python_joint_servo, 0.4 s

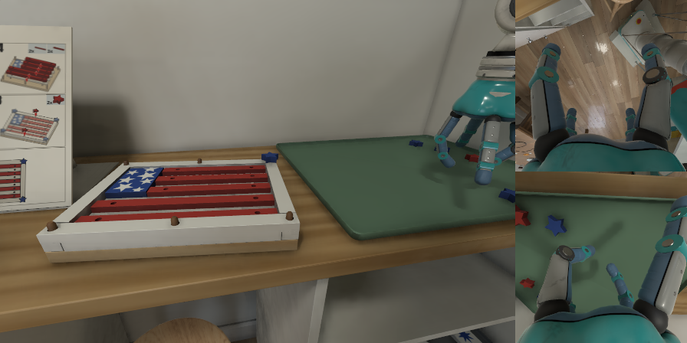R joints 28 131 -65 129 107 -43 -12, 216 -539 61, 2 -1 -100, 94 34 1, 28, tips 0 -21 123, 96 0 109, 0 21 123, -92 0 112. L joints 73 69 -42 130 -73 106 -11, 332 249 203, 0 0 -100, 0 -100 0, 126, tips 0 73 123, 73 0 123, 0 -73 123, -73 0 123. Torso joints 435. Base. Head -38 24. Camera 149 -57 202, 72 -56 -41, -62 -79 0
right.servo_j([0.488, 2.288, -1.136, 2.250, 1.872, -0.757, -0.218])
right.gripper.move(0.028)
right.move_thumb(0.000, -0.021, 0.123)
right.move_index(0.096, 0.000, 0.109)
right.move_middle(0.000, 0.021, 0.123)
right.move_ring(-0.092, 0.000, 0.112)
left.servo_j([1.272, 1.203, -0.735, 2.263, -1.274, 1.847, -0.192])
left.gripper.move(0.126)
left.move_thumb(0.000, 0.073, 0.123)
left.move_index(0.073, 0.000, 0.123)
left.move_middle(0.000, -0.073, 0.123)
left.move_ring(-0.073, 0.000, 0.123)
torso.move(0.435)
base.move(0.000, 0.000, 0.000)
head.move(-0.663, 0.420)

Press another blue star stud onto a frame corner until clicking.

right.servo_j([0.503, 2.383, -1.376, 2.179, 2.011, -0.639, -0.448])
right.move_middle(0.000, 0.020, 0.123)
right.move_ring(-0.096, 0.000, 0.108)
